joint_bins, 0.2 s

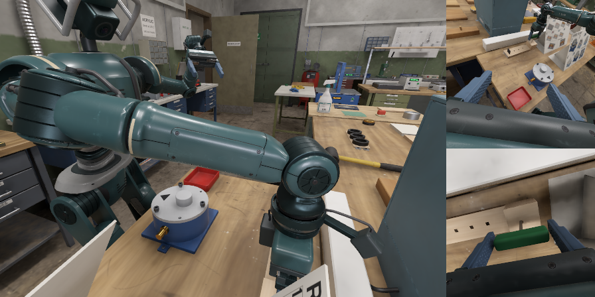R joints 98 38 -119 49 -70 77 18, 599 -392 112, 1 -1 -100, -20 -98 1, 92. L joints 45 66 -1 135 -72 75 10, 350 177 384, 45 -73 -52, -83 -56 7, 98. Torso joints 439. Base. Camera 534 -627 443, -14 90 -40, 99 16 0

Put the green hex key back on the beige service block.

129 128 128 128 128 128 128 224 159 108 81 135 98 134 151 152 129 128 128 128
